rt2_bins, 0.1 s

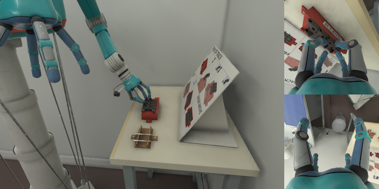R 399 44 341, 19 -12 -97, 2 99 -12, 126, tips 0 -73 123, 72 0 123, 0 72 123, -72 0 123. L 166 459 56, 44 37 -82, -62 -53 -57, 32, tips 0 21 122, 24 0 123, 0 -24 123, -24 0 123. Base. Camera 724 -9 426, -70 57 -43, 65 76 -5

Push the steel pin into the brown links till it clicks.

0 128 128 128 128 128 128 0 128 128 128 128 128 128 128 128 128 128 128 128 133 118 132 127 136 117 192 128 127 128 127 128 127 128 129 127 129 128 127 128 128 128
